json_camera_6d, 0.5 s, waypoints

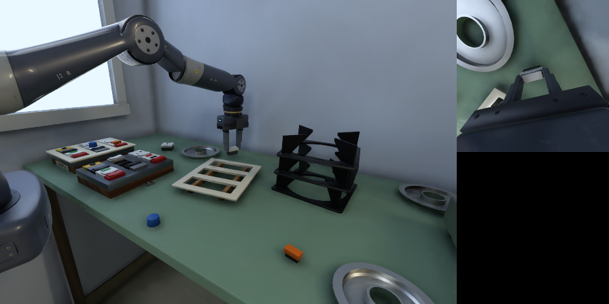R 16 -20 817, -1 95 32, 82 -18 54, 44. Base. Camera 1085, 1 -95 -32
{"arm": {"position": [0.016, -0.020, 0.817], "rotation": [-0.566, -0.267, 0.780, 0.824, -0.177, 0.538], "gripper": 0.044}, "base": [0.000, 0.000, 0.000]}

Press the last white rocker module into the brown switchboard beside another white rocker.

{"arm": {"position": [-0.079, -0.066, 0.756], "rotation": [-0.661, -0.244, 0.710, 0.751, -0.206, 0.628], "gripper": 0.032}, "base": [0.000, 0.000, 0.000]}
